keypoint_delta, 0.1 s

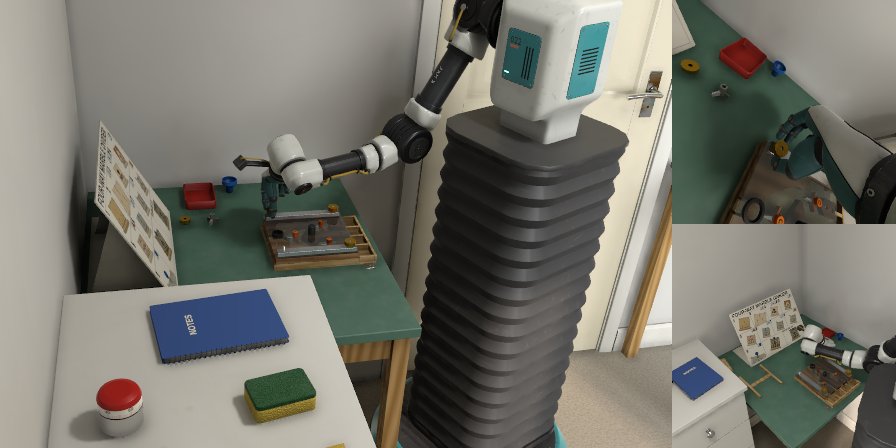R -107 913 1691, 1 100 0, -23 0 97, 27, tips 15 25 125, 24 67 126, 6 67 125, -10 41 61, -22 40 55. Base. Camera 978, 3 49 87, 100 -6 0

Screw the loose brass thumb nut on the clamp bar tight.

R501500501517501515480501485t500501500i500501500m500500500r500498503l500500501 B500500500
